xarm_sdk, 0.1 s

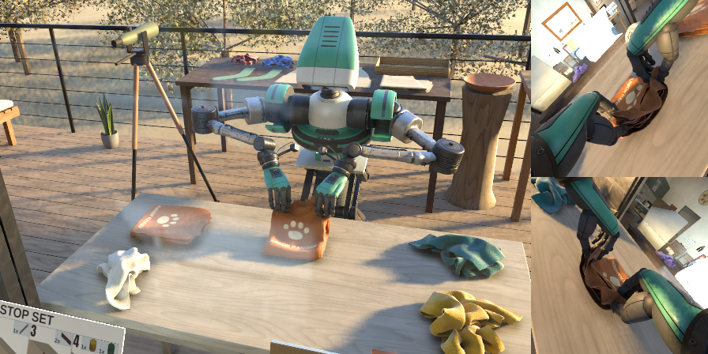R 509 -62 889, 9 11 -99, 80 58 13, 3, tips 19 40 123, 19 60 126, 3 56 125, -13 51 122, -28 52 109. L 508 66 886, 9 -8 -99, -91 41 -11, 1, tips 16 -40 124, 22 -56 126, 4 -57 124, -13 -49 122, -27 -52 109. Base. Camera 1914 356 1733, -85 -29 -45, -31 95 -4
right.set_servo_cartesian([508.6, -61.6, 888.7, 172.4, -2.0, 126.4])
right.set_gripper_position(24)
right.move_thumb(18.5, 40.0, 123.2)
right.move_index(18.8, 59.7, 126.4)
right.move_middle(2.9, 55.8, 125.3)
right.move_ring(-12.8, 51.1, 122.4)
right.move_little(-28.1, 51.7, 109.2)
left.set_servo_cartesian([507.9, 65.7, 886.3, -173.6, -2.3, -114.4])
left.set_gripper_position(13)
left.move_thumb(16.5, -39.9, 124.0)
left.move_index(21.7, -56.1, 126.3)
left.move_middle(4.1, -56.6, 124.5)
left.move_ring(-12.9, -49.2, 121.8)
left.move_little(-27.4, -51.6, 109.2)
base.move(0.0, 0.0, 0.0)

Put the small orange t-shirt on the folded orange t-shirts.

right.set_servo_cartesian([510.2, -61.6, 891.4, 172.5, -2.0, 126.4])
right.set_gripper_position(0)
right.move_thumb(20.5, 75.6, 103.1)
right.move_index(19.9, 33.5, 115.2)
right.move_middle(4.4, 44.9, 120.0)
right.move_ring(-12.6, 50.0, 122.0)
right.move_little(-28.0, 51.6, 109.2)
left.set_servo_cartesian([509.2, 65.7, 889.9, -173.6, -2.3, -114.4])
left.set_gripper_position(0)
left.move_thumb(20.3, -76.5, 102.8)
left.move_index(19.3, -31.8, 115.0)
left.move_middle(4.4, -47.9, 119.9)
left.move_ring(-12.9, -49.1, 121.8)
left.move_little(-27.3, -51.5, 109.2)
base.move(-0.1, 0.0, 0.0)
